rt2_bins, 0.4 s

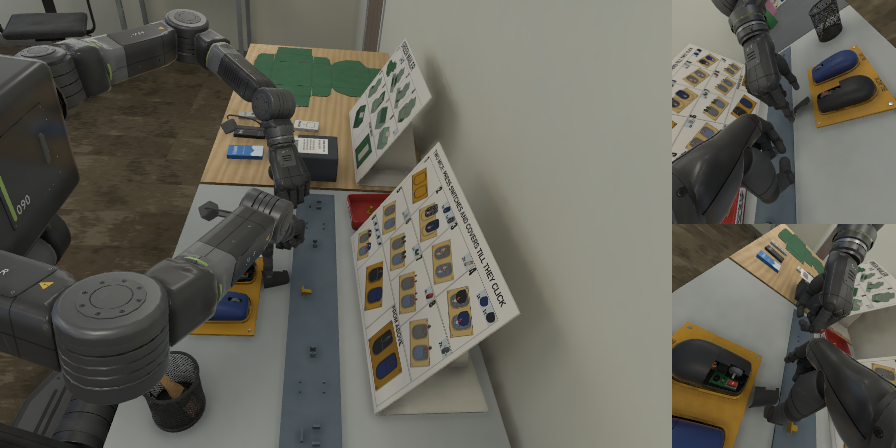R 461 55 859, 0 0 -100, 17 99 0, 49, tips 16 6 125, 15 95 127, 6 44 74, -10 40 67, -22 39 60. L 466 186 877, 0 0 -100, -38 93 0, 0, tips 18 -36 106, 19 -58 108, 6 -44 74, -10 -40 66, -21 -40 59. Base. Camera 525 -576 1493, 6 76 -65, 100 -2 7

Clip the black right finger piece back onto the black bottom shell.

0 128 128 128 128 128 128 64 128 125 127 127 132 127 128 128 128 128 128 128 128 128 128 128 128 128 128 128 128 255 128 128 128 128 128 128 128 128 128 128 128 128 128 128 128 128 128 128
